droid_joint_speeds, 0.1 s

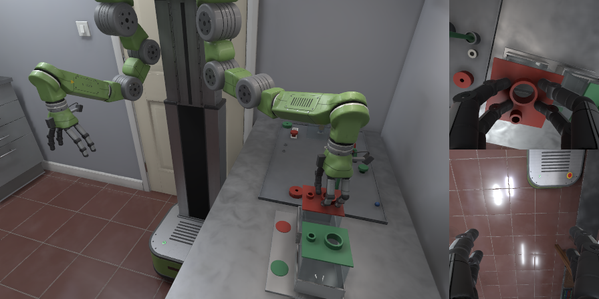R joints 13 -40 72 85 106 164 2, 373 -265 972, 0 0 -100, 0 100 0, 126, tips 18 -74 147, 18 74 147, -18 74 147, -18 -74 147. L joints 56 4 68 30 135 127 -84, 356 606 957, 1 0 -100, 95 30 1, 38, tips 19 27 147, 18 -27 146, -18 -24 146, -18 23 146. Torso joints 777. Base. Camera 982 514 1454, -81 -27 -52, -31 95 -1

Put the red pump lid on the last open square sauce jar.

[0.00, 0.00, 0.00, 0.00, 0.00, 0.00, 0.00, 0.00, 0.000, 0.000, 0.000, 0.000, 0.000, 0.000, 0.000, 0.000, 0.000, 0.000, 0.000, 0.000, 0.00, 0.00, 0.00, 0.00, 0.00, 0.00, 0.00, 0.67, 0.000, 0.000, 0.000, 0.000, 0.000, 0.000, 0.000, 0.000, 0.000, 0.000, 0.000, 0.000, 0.000, 0.000, 0.000, 0.00]
